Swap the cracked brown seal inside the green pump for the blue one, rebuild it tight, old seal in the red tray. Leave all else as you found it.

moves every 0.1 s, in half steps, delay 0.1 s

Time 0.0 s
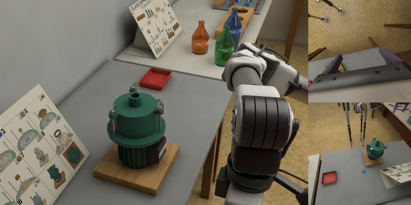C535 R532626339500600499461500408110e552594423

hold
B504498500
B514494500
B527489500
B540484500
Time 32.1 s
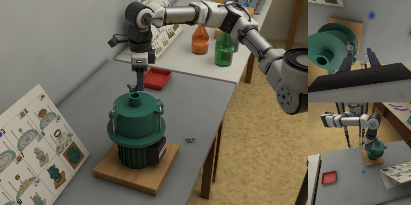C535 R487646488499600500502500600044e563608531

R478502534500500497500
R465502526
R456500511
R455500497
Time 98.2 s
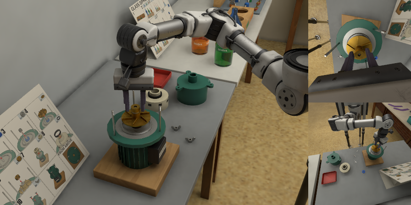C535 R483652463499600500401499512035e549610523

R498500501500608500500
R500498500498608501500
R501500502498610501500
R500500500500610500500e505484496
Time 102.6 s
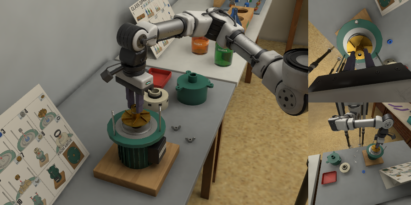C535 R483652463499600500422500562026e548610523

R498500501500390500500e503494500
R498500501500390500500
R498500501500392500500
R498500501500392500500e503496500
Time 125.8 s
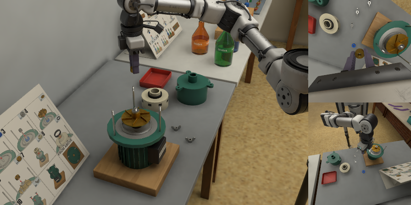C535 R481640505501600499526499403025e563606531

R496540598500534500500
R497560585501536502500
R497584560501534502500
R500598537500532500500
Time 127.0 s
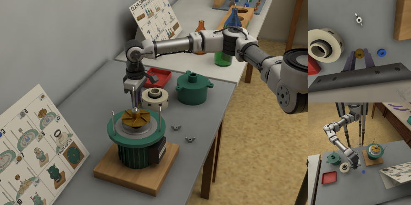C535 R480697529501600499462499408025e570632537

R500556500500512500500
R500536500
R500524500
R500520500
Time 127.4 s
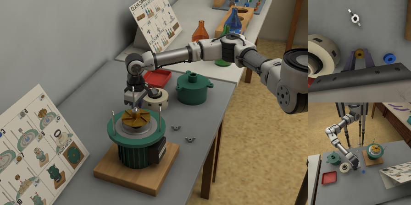C535 R480708529501600499455499411025e569639537

hold
hold
R500504500
R500500500500500500521
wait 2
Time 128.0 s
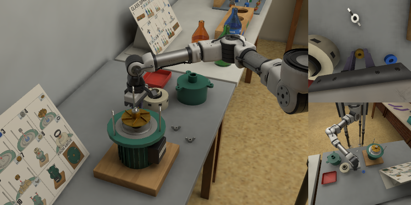C535 R480709529500600499455499411025e569639537

hold
hold
hold
hold
hold
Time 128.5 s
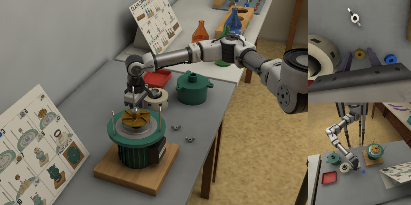C535 R480709529500600499455499411046e569639537

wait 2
R500482500
R500460500500502500500
R498434501501510502500
R500414503500518500494
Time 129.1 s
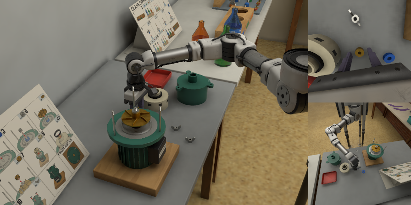C535 R480705529500600499455499411046e569637537

R500400503500522500500
R500396500500526500500
R500394500500526500500
R500392500499526498500
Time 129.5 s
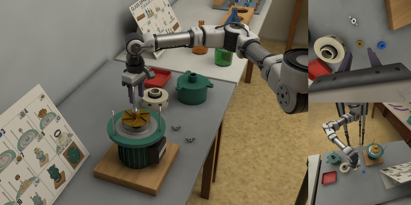C535 R480685529500600499442499419045e570627537

R498392501499526498500
R499394498500528500500
R500396487500530500500
R501400472500530500500
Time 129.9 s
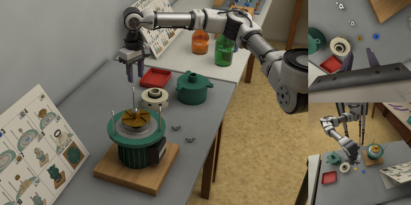C535 R480661529500600499427499432040e570615536

R501414449500530500500
R502432426500530500500
R503458408500528500500
R504478399500526500500
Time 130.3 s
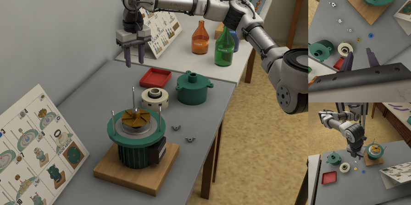C535 R481643518499600499413499450040e568604532

R503492395500522500500
R504496392500520500500
R505500394500520500500
R505500394498520501500
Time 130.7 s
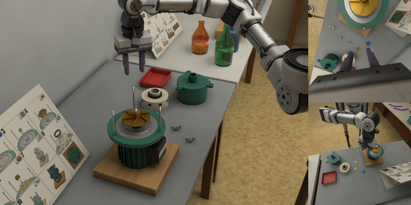C535 R481640496499600500406499466040e564599529

R504500392497520500500
R505502394499520498500
R505512406500518500500e456510478
R503522425498514501500e459528489
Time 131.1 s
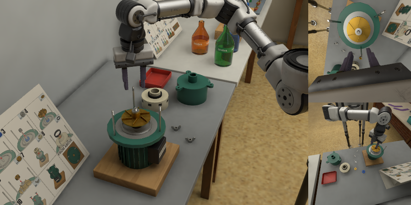C535 R483640473500600500402500480040e557595523

R501532459498508501500e475526496
R502532486
R500522500
hold
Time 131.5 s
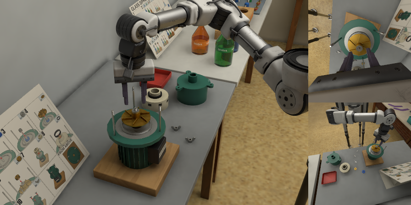C535 R483646463499600500401499487040e551600522

hold
hold
R500510500
R500522500
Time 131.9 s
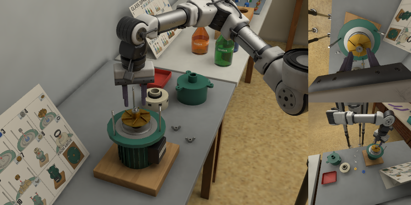C535 R483647463499600500401499487040e551600522

R502532499
R500536500
R500532500
R500526500
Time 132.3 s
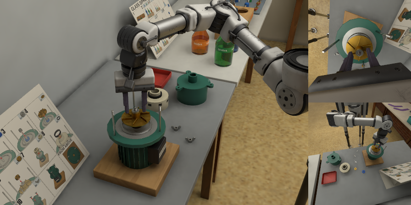C535 R483654463499600500401499487040e551603523

R500514500
hold
hold
R500500500500500500460
hold
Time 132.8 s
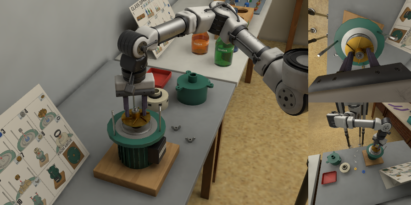C535 R483657463499600500401499487040e551605523

hold
hold
hold
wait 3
R500480500
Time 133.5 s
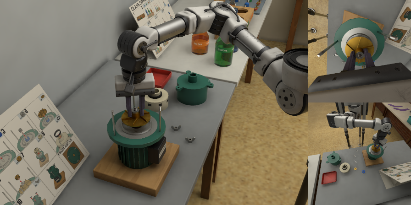C535 R483657463499600500401499487025e551605523

R500458500
R500430500
R504412505
R523422528
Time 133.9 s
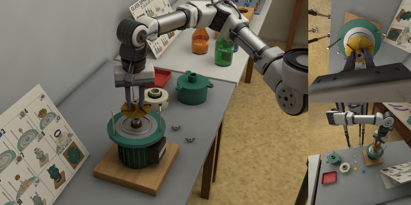C535 R483646463499600499401499487025e551601522

R549450551
R566476571
R573492580
R577500582
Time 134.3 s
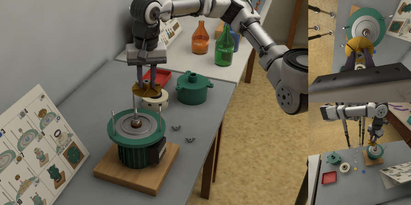C535 R494637474498600499401498487025e562597527

R577502582
R576502581
R576502581
R577502582e608508514
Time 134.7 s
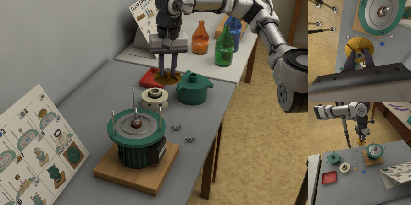C535 R510637492499600499401499487025e583602536

R575502583e615496503
R577506582e607508499
R575514579e604510492
R568534574e598510487
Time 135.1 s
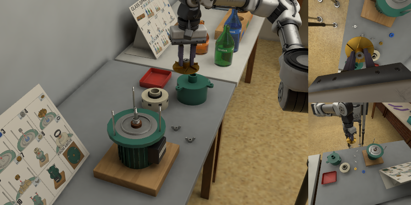C535 R526639509499600499401499487025e607604537

R561556564e582524489
R544578545e560544497
R527596530
R512604513
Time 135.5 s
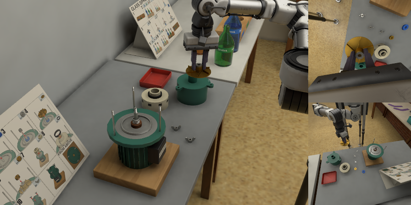C535 R537653521499600499401499487025e625610536

R504606502
R502608499
R499608498
R499608498
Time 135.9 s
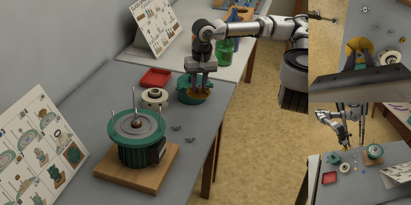C535 R539676523499600500401499487025e628622537

R500604497
R500594497
R499578498
R500554500
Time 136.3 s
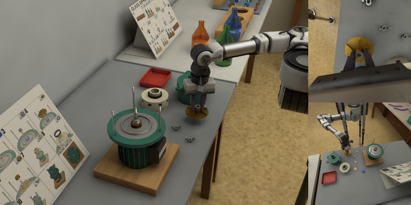C535 R538698522499600500401499487025e628633538

R502534499
R502522499
R500518500
R500510500
